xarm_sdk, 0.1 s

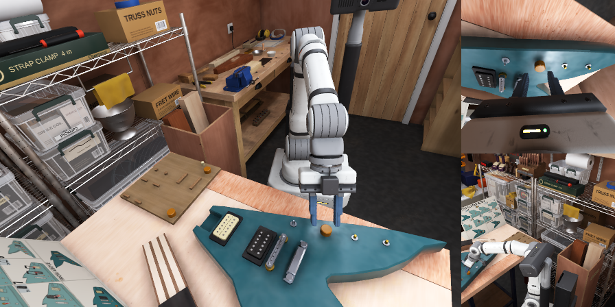R 520 90 91, 43 10 -90, -20 98 1, 38. Base. Camera 877 42 561, -72 -32 -61, -31 94 -13
arm.set_servo_cartesian([520.5, 90.0, 90.6, 179.3, 26.2, -169.0])
arm.set_gripper_position(297)
base.move(0.0, 0.0, 0.0)

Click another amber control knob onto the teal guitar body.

arm.set_servo_cartesian([497.6, 41.9, 100.6, 179.5, 25.7, -174.9])
